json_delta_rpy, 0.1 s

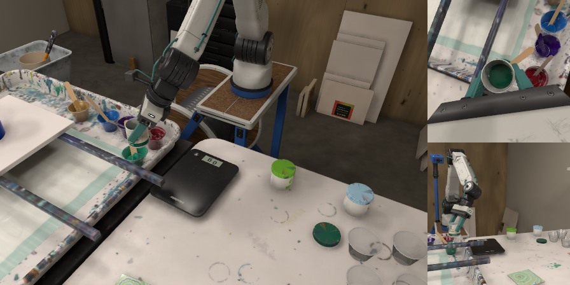R 178 -682 137, -49 -29 -82, -50 87 0, 57. Camera 732 -1235 715, -38 67 -63, 87 49 1

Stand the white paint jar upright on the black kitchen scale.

{"arm": {"grip": 0.40}}
